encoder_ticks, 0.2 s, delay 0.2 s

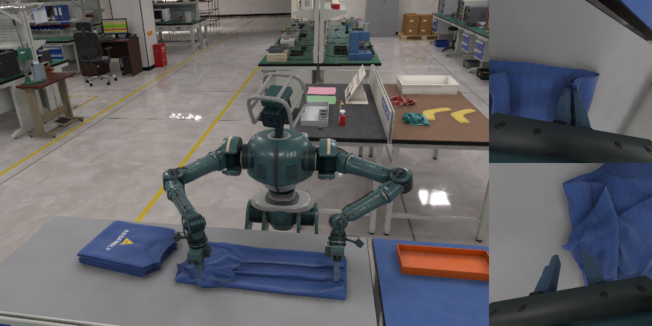R joints 89 37 -97 74 92 -83 -53, 558 -238 882, -1 0 -100, -100 1 1, 36. L joints 91 62 -115 121 43 -57 -13, 470 258 833, 53 0 -85, 85 -1 53, 4. Torso joints 354. Base. Camera 1748 193 1875, -89 -18 -41, -18 98 -4
3065,2472,950,2891,3094,1098,1445,36,3078,2753,735,3429,2536,1396,1903,4,354,0,0,2048

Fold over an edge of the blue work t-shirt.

3046,2464,948,2876,3084,1116,1440,36,3078,2753,735,3429,2535,1396,1903,6,354,0,0,2048
